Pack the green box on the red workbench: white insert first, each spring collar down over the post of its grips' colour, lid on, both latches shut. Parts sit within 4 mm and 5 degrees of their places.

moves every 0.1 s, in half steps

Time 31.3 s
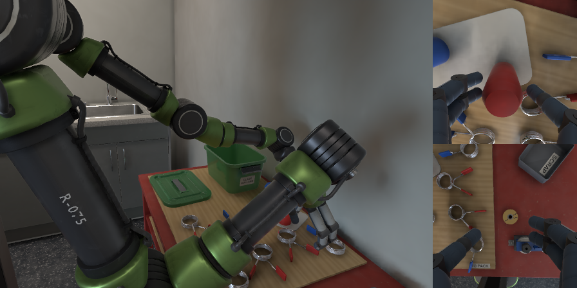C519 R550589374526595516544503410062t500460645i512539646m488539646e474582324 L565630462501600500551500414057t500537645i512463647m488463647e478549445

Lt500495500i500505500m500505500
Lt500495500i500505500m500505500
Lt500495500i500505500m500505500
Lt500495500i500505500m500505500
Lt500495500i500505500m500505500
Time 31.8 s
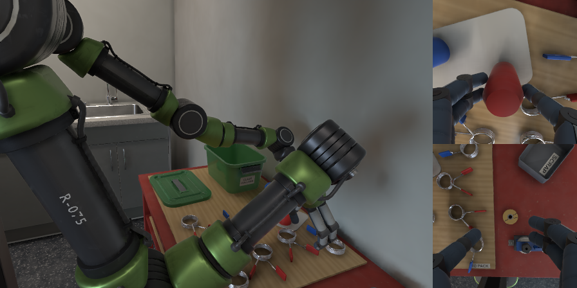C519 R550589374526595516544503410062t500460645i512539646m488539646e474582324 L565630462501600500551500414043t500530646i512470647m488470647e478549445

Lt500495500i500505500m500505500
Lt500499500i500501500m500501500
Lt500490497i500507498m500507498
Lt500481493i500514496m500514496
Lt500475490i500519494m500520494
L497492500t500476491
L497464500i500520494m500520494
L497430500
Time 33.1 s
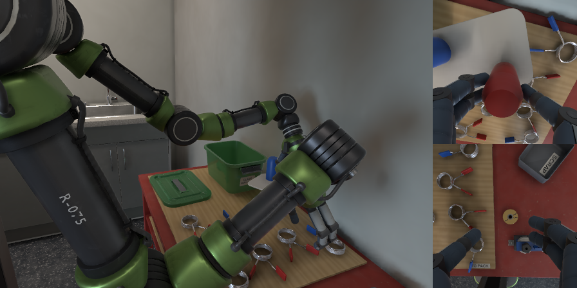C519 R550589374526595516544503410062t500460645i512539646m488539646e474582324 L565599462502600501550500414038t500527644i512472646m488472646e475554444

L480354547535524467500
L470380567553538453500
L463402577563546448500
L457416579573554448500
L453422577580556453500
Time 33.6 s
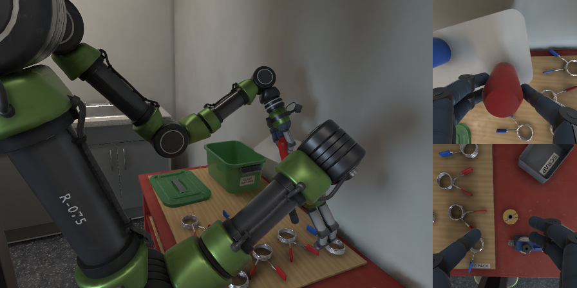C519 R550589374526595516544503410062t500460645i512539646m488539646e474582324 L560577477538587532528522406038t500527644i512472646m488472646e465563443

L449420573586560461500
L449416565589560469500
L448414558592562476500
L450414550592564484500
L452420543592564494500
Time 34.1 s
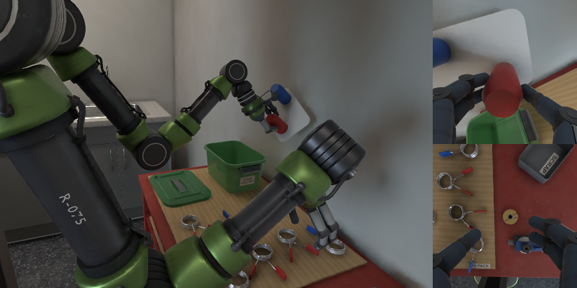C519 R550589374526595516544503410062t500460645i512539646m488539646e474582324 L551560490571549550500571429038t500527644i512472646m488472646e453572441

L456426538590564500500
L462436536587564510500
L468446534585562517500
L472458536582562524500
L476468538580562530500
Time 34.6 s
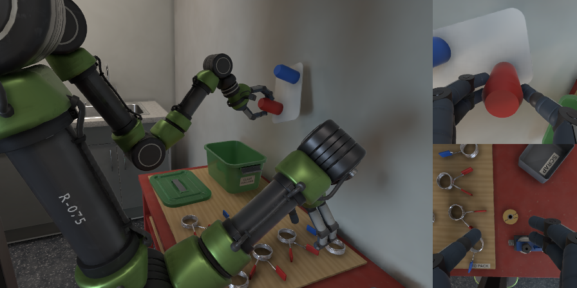C519 R550589374526595516544503410062t500460645i512539646m488539646e474582324 L545548498588530537473595486038t500527644i512472646m488472646e448573443

L481478544577562537500
L483490550575562544500
L484502562571562552500
L483510575568562559500
L481518589564564567500
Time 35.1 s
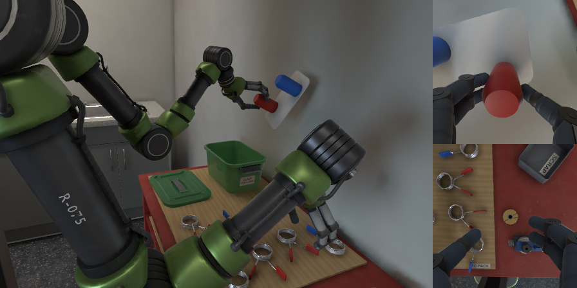C519 R550589374526595516544503410062t500460645i512539646m488539646e474582324 L542548509587546516453574548038t500527644i512472646m488472646e452569451

L478524601559564573500
L472526613551564579500
L466526622545564584500
L459522630539564586500
L453518635531562589500
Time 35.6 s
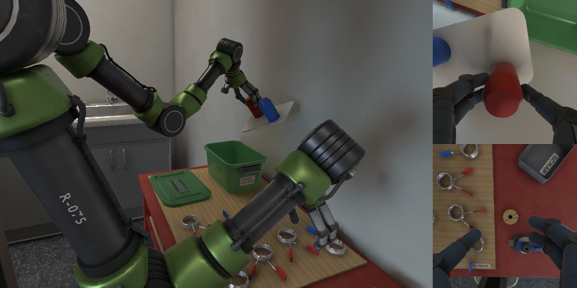C519 R550589374526595516544503410062t500460645i512539646m488539646e474582324 L536554533555583504457524587038t500527644i512472646m488472646e460555465

L446512632521560589500
L443504624513558588500
L447498604507550577500
L456492578502540560500
L469492545501526539500
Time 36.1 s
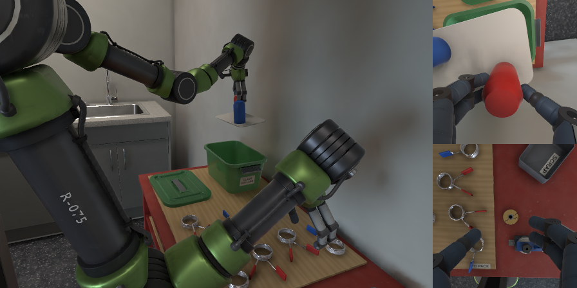C519 R550589375526595516544503410062t500460645i512539646m488539646e474582324 L526556556506600500484501599038t500527644i512472646m488472646e468532479

L483494520
hold
hold
hold
Lt500478493m500521494
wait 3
L500496493
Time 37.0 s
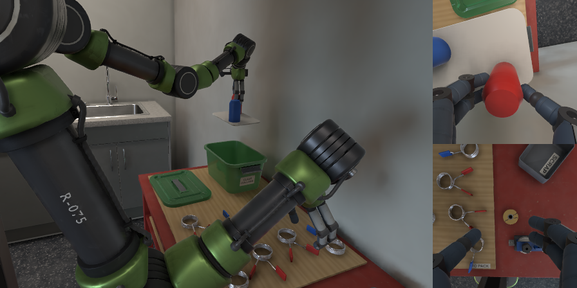C519 R550589374526595516544503410062t500460645i512539646m488539646e474582324 L524556557501600500488500599038t500527644i512472646m488472646e469528480

hold
hold
hold
hold
R498502497 L498500497
R498512497e501514502 L498510497e504504502
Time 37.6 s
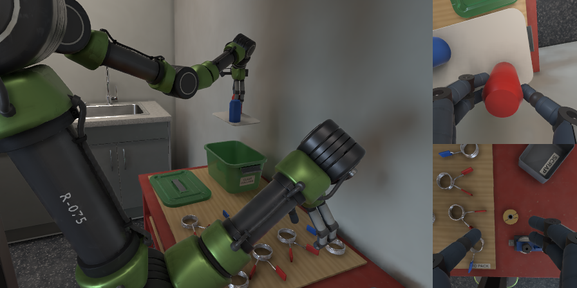C519 R550589374526595516544503410062t500460645i512539646m488539646e474582324 L524556557501600500488500599038t500527644i512472646m488472646e469528480

R498528497e501530502 L498526497e504520502
R498546497e500546500 L498544497e504538502
R499562498e497554500 L499558496e503548500
R500566497e497556500 L499562496e503552500
R499562498e499556498 L499560496e503552500
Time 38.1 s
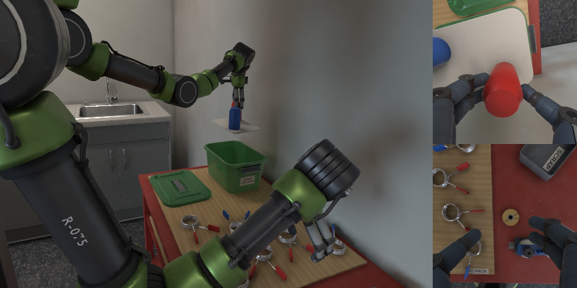C519 R549598374526595516544503410062t500460645i512539646m488539646e473590323 L525565557501600500488500599038t500527644i512472646m488472646e469536480

R498556497e501556502 L498554497e503550500
R498552497e503556500 L498550497e504548502
R498554497e503556500 L498552497e504548502
R500554497e503556500 L498552497e504548502
R500552497e504554502 L498552497e504548502
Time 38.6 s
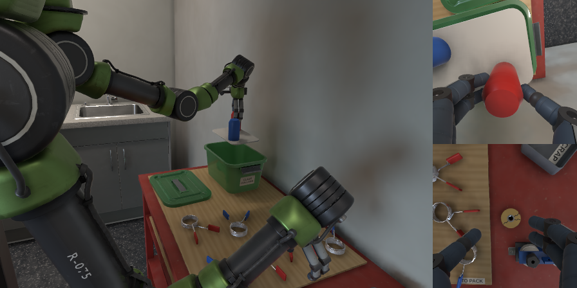C519 R549608374526595516544503410062t500460645i512539646m488539646e473601323 L525575557501600500488500599038t500527644i512472646m488472646e469547480

R500552497e504554502 L498550497e503548500
R498548497e504554502 L498544497e504546502
R498538497e508550504 L498534497e505540504
hold
hold
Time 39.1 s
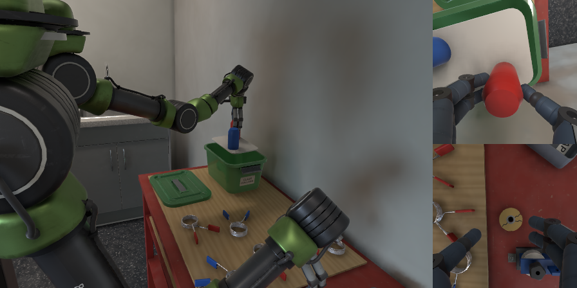C519 R549618374526595516544503410062t500460645i512539646m488539646e474611323 L524585557501600500488500599038t500527644i512472646m488472646e469557480

hold
L496498495
hold
hold
L499498496
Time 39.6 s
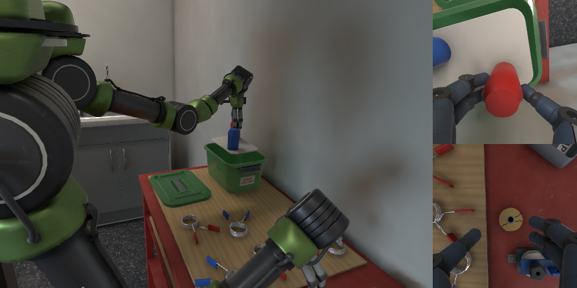C519 R549618374526595516544503410062t500460645i512539646m488539646e474612324 L524585557501600500488500599038t500527644i512472646m488472646e469558480

L499502496498500501500
L502520496
L504542495496500501500
L504568495496500501500
L504586495496500501500
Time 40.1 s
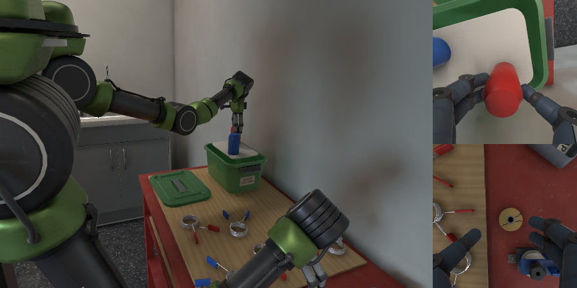C519 R549618374526595516544503410062t500460645i512539646m488539646e474612324 L525593557500600498488502599038t500527644i512472646m488472646e469558480

L501598494
L499604496
L498604497
L498606497
L498600497
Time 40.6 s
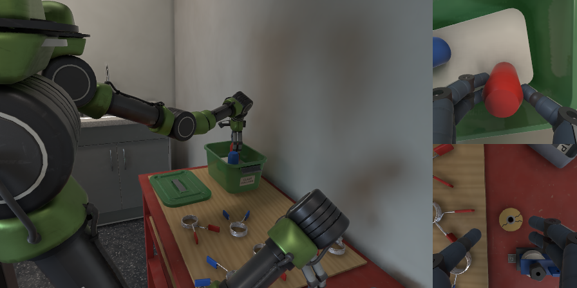C519 R549618374526595516544503410062t500460645i512539646m488539646e474612324 L525614557500600497488503599038t500527644i512472646m488472646e468563478

L499592496
L498572494
L498552494
L496534495
L496526495
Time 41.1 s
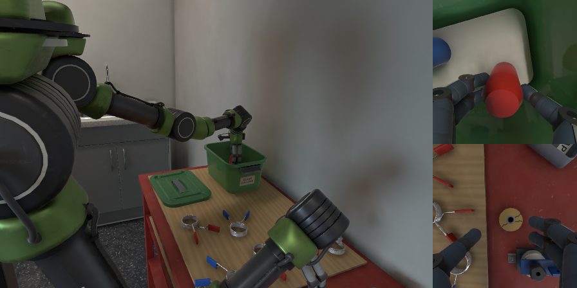C519 R549618374526595516544503410062t500460645i512539646m488539646e474612324 L526627556500600497488503599038t500527644i512472646m488472646e468563478

hold
L498506497
hold
hold
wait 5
L495494496
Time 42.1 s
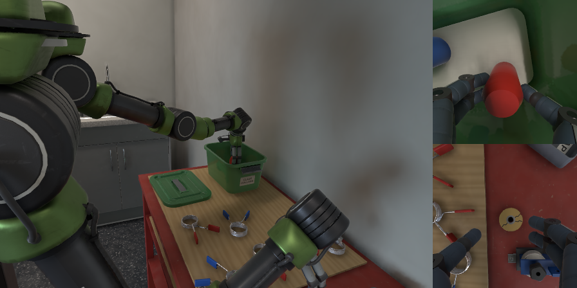C519 R549618374526595516544503410062t500460645i512539646m488539646e474612324 L526629557500600497488503599038t500527644i512472646m488472646e468563478

hold
hold
hold
hold
R493498525500494497500 Lt500489497i500511497m500511497
R488496554500484497500 Lt500499500i500501500m500501500
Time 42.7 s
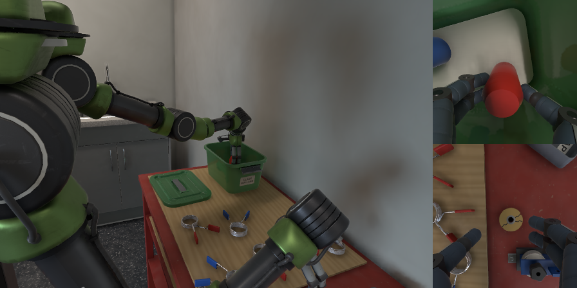C519 R549618375526595516545503411062t500460645i512539646m488539646e474612324 L525629557500600497488503599038t500527645i512472646m488472646e468563478

R480494594499474498500 Lt500501500i500498500m500499500
R475492623498466497500 L498498497t500502500i500497500m500497500
R469492643496462498500 Lt500503500i500497500m500497500
R465492651497462500500 Lt500506500i500495500m500495500
R463492652496462501500 Lt500506500
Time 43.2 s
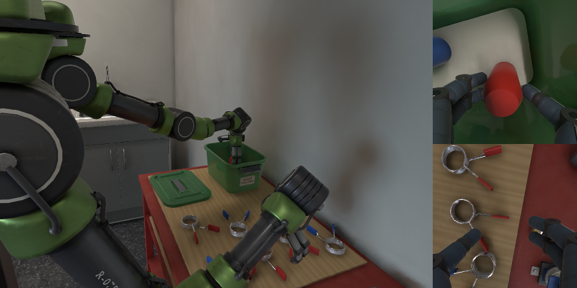C519 R546618396524595519561500421062t500460645i512539646m488539646e480608334 L525629557500600497488503599045t500530645i512469647m488468647e468563478

R463494652496462501500 L498492497i500497500m500498500
R462494650494464502500 L499466496t500502501m500499500
R460494651492464506500 L498436497
R458494651489466508500 L496396495
R456494652486466511500 L495368494
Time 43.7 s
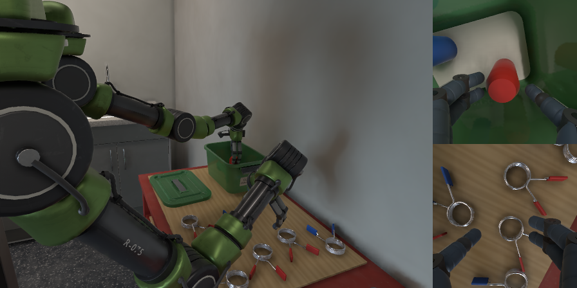C519 R538617426517597519579498438062t500460645i512539646m488539646e487598353 L525623557500600497488503599053t500536646i512465647m488465647e467564478

R452494650480466513500 L492356476500502500500
R449492643476468515500 L485362454500504500500
R450490617473472517500 L474396415500508500500
R456490585475478516500 L465430382503512500500
R467492547 L458458357503514500500
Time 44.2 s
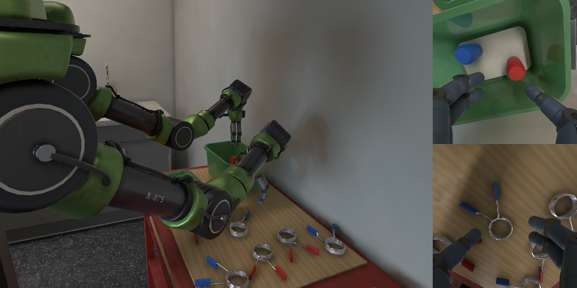C519 R529616456503600504591499459062t500460645i512539646m488539646e493576377 L522598547500600498491502600053t500536646i512465647m488465647e466572473

R481494519492494506500 L457470348501514502500
L460476365501512502500
L467482392498510501500
L480490433498508501500
hold
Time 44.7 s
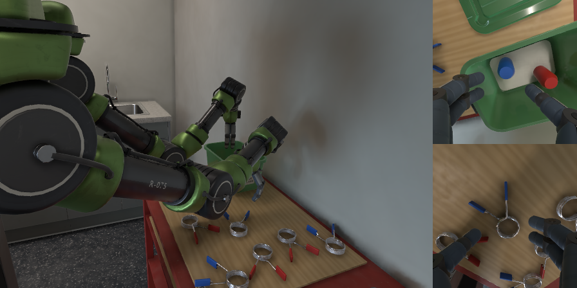C519 R526616459500600501592500461062t500460645i512539646m488539646e494571380 L515593523501600500499500600053t500536646i512465647m488465647e461587460

L495500486
hold
hold
hold
hold
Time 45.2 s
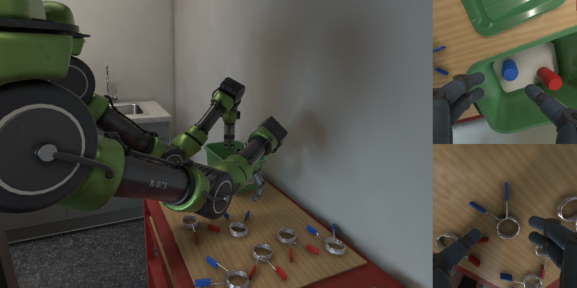C519 R526616459500600501592500461062t500460645i512539646m488539646e494571380 L515593522500600499500501600053t500536646i512465647m488465647e461588460

hold
hold
R499498496 L502500499
hold
L500498497
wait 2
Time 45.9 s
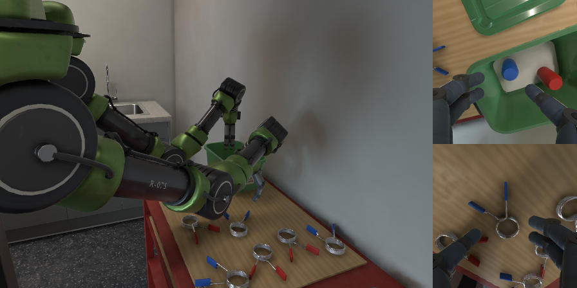C519 R526616459500600501592500461062t500460645i512539646m488539646e494571380 L515594522500600499500501600053t500536646i512465647m488465647e461588460

R491518482t500495500i500505500m500505500
R486540468500502500500
R480564450498504501500
R478576444
R479580445498504501500
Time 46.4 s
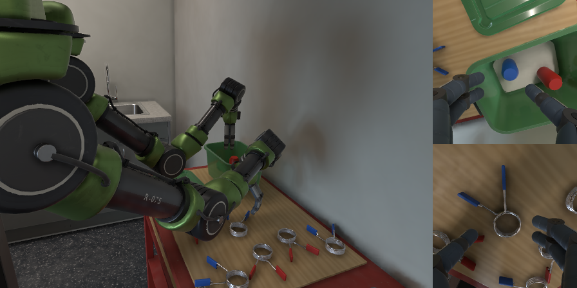C519 R524626452500600500591500460071t500455645i512544646m488544646e491580375 L515594522500600499500501600053t500536646i512465647m488465647e461588460

R481580454500504500500
R487570470
R491562482
R496552491
R498544494
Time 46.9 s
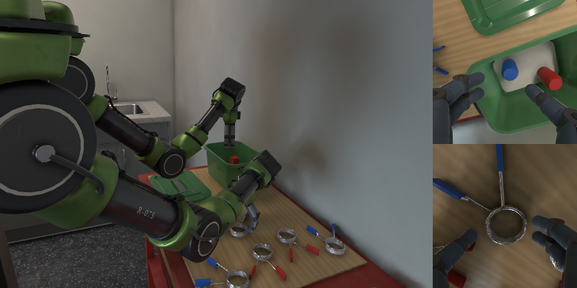C519 R522639447500600500591500458072t500455645i512544646m488544646e488587369 L515594522500600499500501600053t500536646i512465647m488465647e461588460

R499530496
hold
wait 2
R498498497
hold
Rt500505500i500496500m500496500
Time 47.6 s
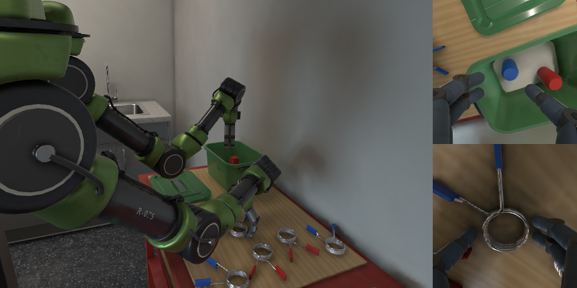C519 R522642447500600500591500458071t500455645i512544646m488544646e488588369 L515594522500600499500501600053t500536646i512465647m488465647e461588460

Ri500495500m500495500
Rt500505500i500495500m500495500
Rt500505500i500495500m500495500
Rt500505500i500495500m500495500
Rt500505500i500495500m500495500
Rt500505500i500495500m500495500
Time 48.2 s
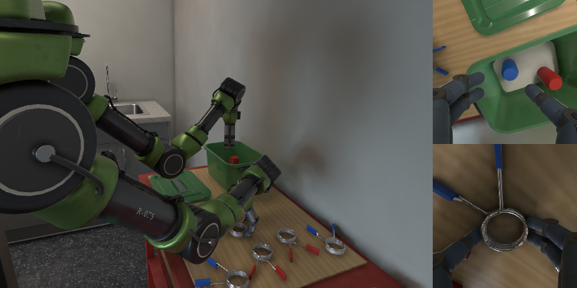C519 R522642447500600500591500458055t500464645i512536646m488535646e488588369 L515594522500600499500501600053t500536646i512465647m488465647e461588460

Rt500500501i500500501m500495500
Rt500501500i500499500m500499500
Rt500511498i500492499m500494499
Rt500521495i500484497m500487498
Rt500526492i500480496m500481496
R499492498i500480495
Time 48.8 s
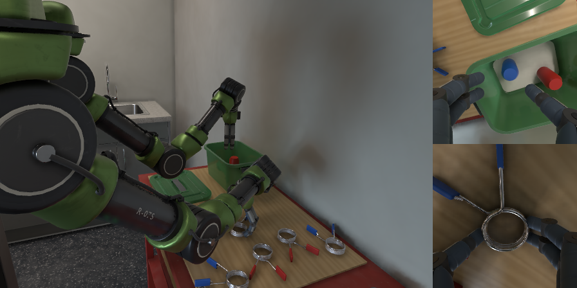C519 R522642447500600500591500458050t500467645i512535647m488533646e488588369 L515594522500600499500501600053t500536646i512465647m488465647e461588460

R500466497t500525493i500478495m500479495
R504436492500504500500t500524493
R521410472500514500500i500477495
R544398445500526500500
R570406416500538500500
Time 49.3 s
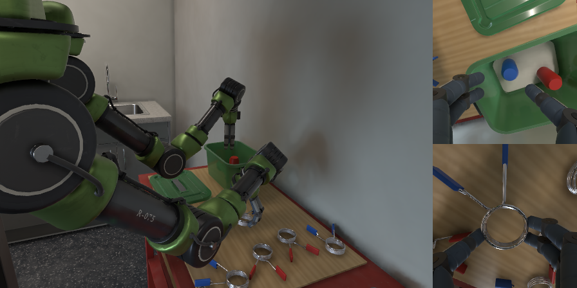C519 R526628443500600500587500451049t500467645i512536647m488531646e489588367 L515594522500600499500501600053t500536646i512465647m488465647e461588460

R588418397500548500500i500476494m500483496
R598432387500552500500
R600438383500556500500
R602438382500556500500
R601438381500556500500
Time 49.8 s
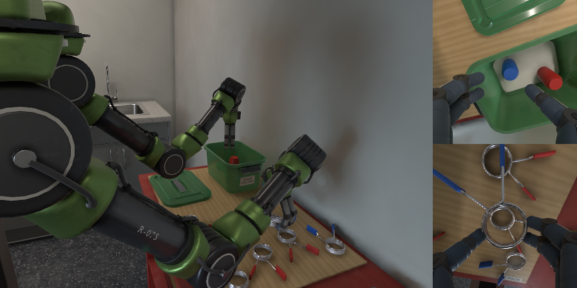C519 R546615421500600500564500423049t500467645i512536647m488530646e495592356 L515594522500600499500501600053t500536646i512465647m488465647e461588460

R601440381499556498500
R601440381499556498500
R602440382499556498500
R602440382500556500500
R602440382500556500500
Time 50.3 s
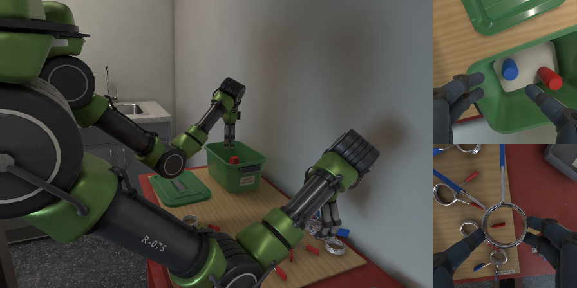C519 R564605400500600500533500406049t500467645i512536647m488530646e504591346 L515594522500600499500501600053t500536646i512465647m488465647e461588460

R599442385500554500500
R583450401499546498500
R564460422499536498500
R539474451499524498500
R520484473
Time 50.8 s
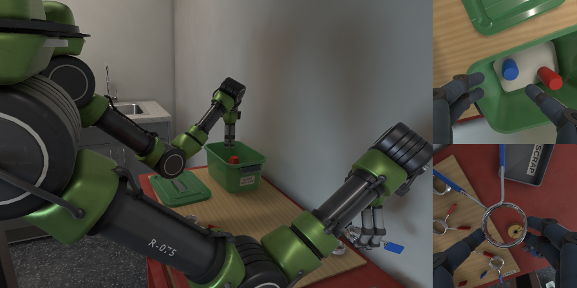C519 R580596382500600500504500400049t500467645i512536647m488530646e513587338 L515593522500600499500501600053t500536646i512465647m488465647e461588460

hold
hold
R499498498
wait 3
R497498500
hold
R497500500
R497500500
hold
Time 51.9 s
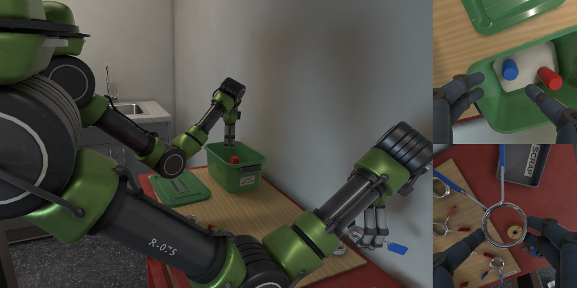C519 R581595381500600499501499400049t500467645i512536647m488530646e513586338 L515594522500600499500501600053t500536646i512465647m488465647e461588460

hold
hold
B500503500
B500509500
B500516500
B499523500
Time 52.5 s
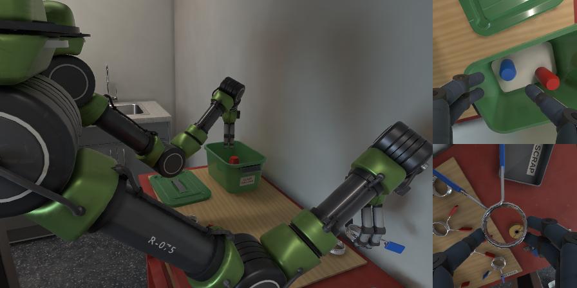C519 R580595383500600500501500400049t500467645i512536647m488530646e512586341 L515593524500600500500500600053t500536646i512465647m488465647e460588463

B499529500
B499535499
B499541499
B499546499
B499551500
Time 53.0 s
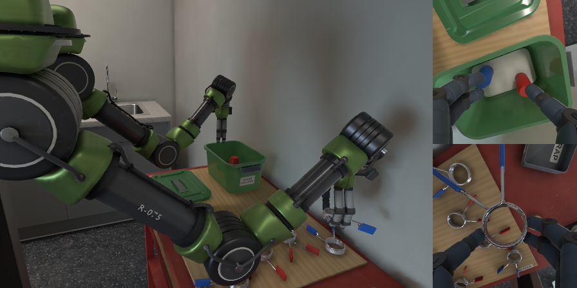C519 R572595401500600499501499400049t500467645i512536647m488530646e504586359 L507593543500600499500501600053t500536646i512465647m488465647e452588481

R497496502 L497500502 B499555500
B498559499
B498562499
B498565499
B499567500
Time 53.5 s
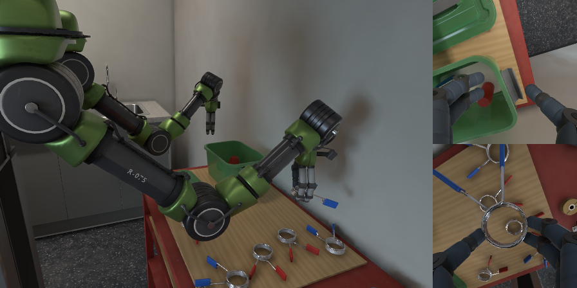C519 R560595431500600499501499400049t500467645i512536647m488530646e492586389 L495593572500600499501501600053t500536646i512465647m488465647e440588511

B499569500
B498570499
B498570499
B498569499
B498568499
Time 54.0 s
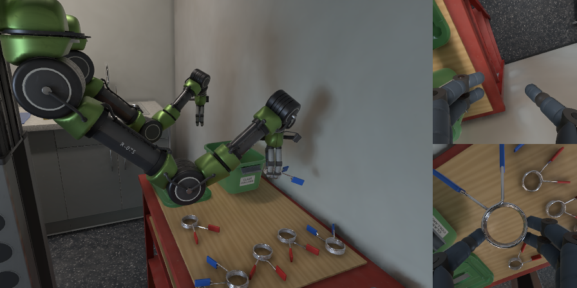C519 R546595466500600499501499400049t500467645i512536647m488530646e478586423 L481594607500600499501501600053t500536646i512465647m488465647e426588545

B498567499
B499564500
B499561500
B499558499
B498554499
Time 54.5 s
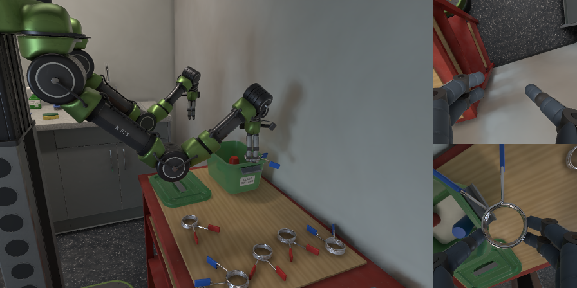C519 R533595497500600499501499400049t500467645i512536647m488530646e465586455 L469594639500600499501501600053t500536646i512465647m488465647e414588577

B498549499
B499544500
B499539500
B499533500
B500527499
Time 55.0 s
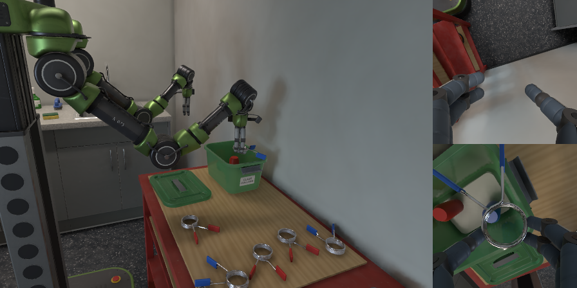C519 R525595517500600499500499400049t500467645i512536647m488530646e456586476 L461594658500600499501501600053t500536646i512465647m488465647e405588598

B500521500
B500514500
B500507500
hold
hold
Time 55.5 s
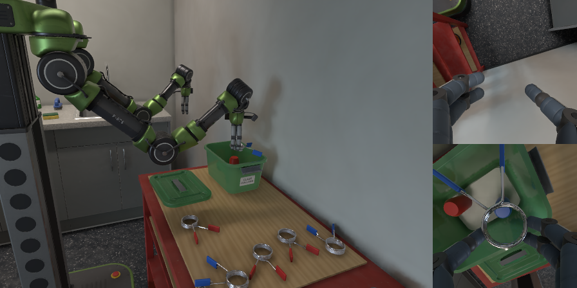C519 R522595524500600499500499400049t500467645i512536647m488530646e454586482 L458594666500600499501501600053t500536646i512465647m488465647e403588604

hold
hold
hold
R492526503500496500500
R486556505500492500500
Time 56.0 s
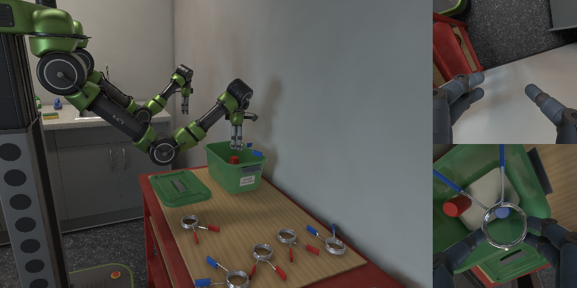C519 R522596524500600499501499400048t500467645i512536647m488530646e454586482 L458594666500600499501501600053t500536646i512465647m488465647e403588604

R480590507502488499500
R479602508502486499500
R480598507502488499500
R486582505
R493564500
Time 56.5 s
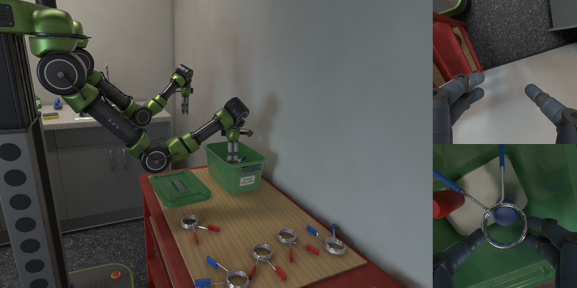C519 R519614526500600500509500400048t500467645i512536647m488530646e446593480 L458594666500600499501501600053t500536646i512465647m488465647e403588604

R497552500
R498548497
R498542497
R498528497
hold
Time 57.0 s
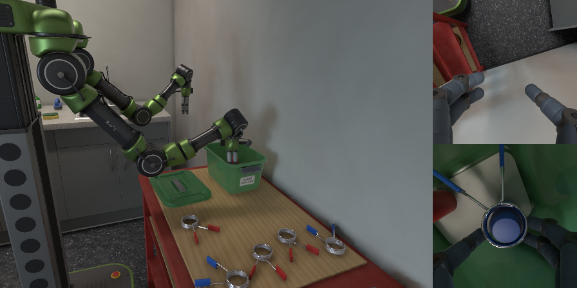C519 R519624526500600500509500400048t500467645i512536647m488530646e443596479 L458594666500600499501501600053t500536646i512465647m488465647e403588604

R499504498
hold
hold
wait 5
R498506497t500512498i500488498m500492499
R498516497t500501500i500499500m500499500
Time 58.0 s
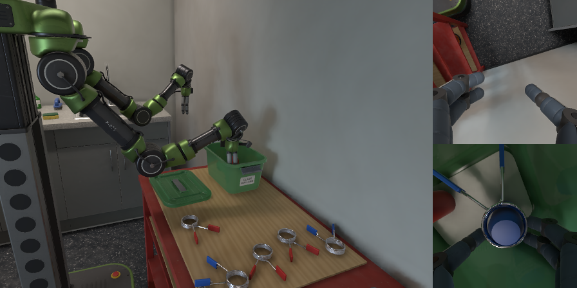C519 R519624526500600500509500400049t500467645i512536647m488530646e443596479 L458594666500600499501501600053t500536646i512465647m488465647e403588604

R498524497t500501500
R498530497498500501500i500499500
R499538498494500505500i500497499
R500542500490500510500t500507499i500494499m500495499
R498542501488500511500t500511499i500491499m500492499
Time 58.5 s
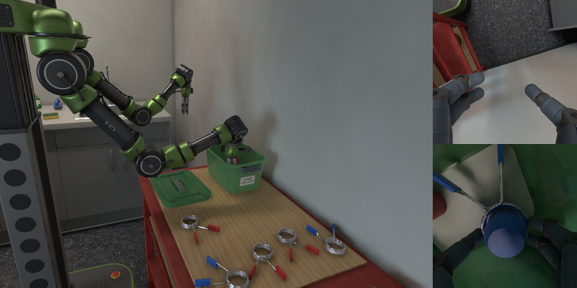C519 R519631526498600497509497400051t500466645i512537646m488531646e443596479 L458594666500600499501501600053t500536646i512465647m488465647e403588604

R498538501490500510500t500512498i500491499m500491499
R497534500493500508500t500510498m500492499
R499528498t500508498i500492499
R499524498497500502500t500507499i500493499m500494499
R499522498t500506500i500494500m500495499
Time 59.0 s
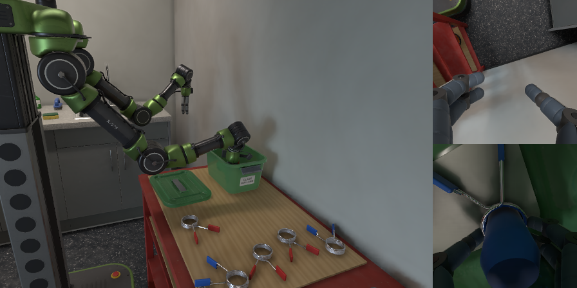C519 R519638526493599492509493401050t500467645i512537646m488531647e445595481 L458594666500600499501501600053t500536646i512465647m488465647e403588604

hold
Rt500505499m500496499
R499502498i500495499m500497499
Rt500503499
Rm500498499
Rt500504499i500494499m500497499
Rt500504500i500495500
Rt500501500i500498500m500499500
